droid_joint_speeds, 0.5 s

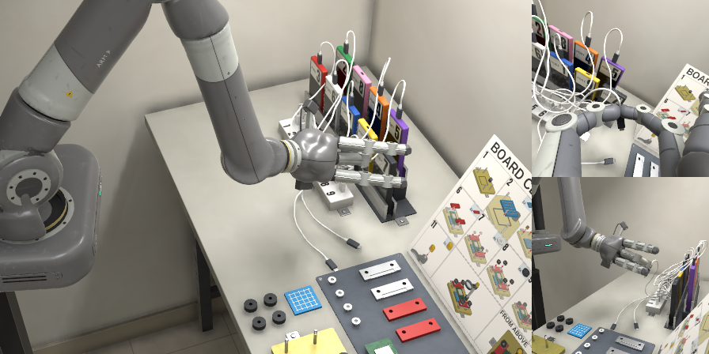R joints -24 35 -13 133 -1 -68 100, 655 197 197, 82 44 -38, 56 -76 34, 0, tips 0 -12 157, 30 124 157, 0 7 160, -30 127 155. Torso joints 843. Base. Camera 361 -1024 1251, 7 74 -67, 100 -9 1

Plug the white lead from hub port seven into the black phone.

[-0.04, 0.19, 0.29, -0.21, 0.88, -0.32, 0.20, 1.00, 0.000, 0.000, 0.000, 0.000, 0.000, 0.000, 0.000, 0.000, 0.000, 0.000, 0.000, 0.000, 0.000, 0.000, 0.000, 0.000]
